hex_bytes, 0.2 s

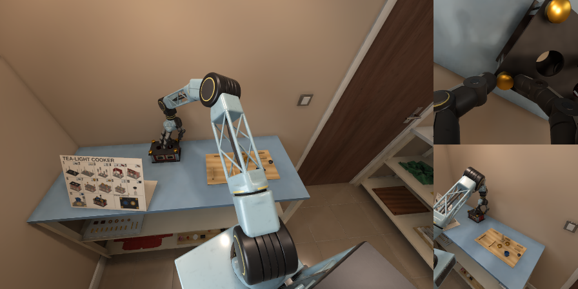R -280 766 835, 0 100 0, -82 0 -57, 21, tips 0 -24 176, 30 99 175, 0 20 178, -30 103 174. Base. Camera 1759, 0 70 71, 100 0 0

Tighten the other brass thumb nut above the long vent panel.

8007FB8028027FE5E2DE380080080080080080080080F7F98007E3808800800800
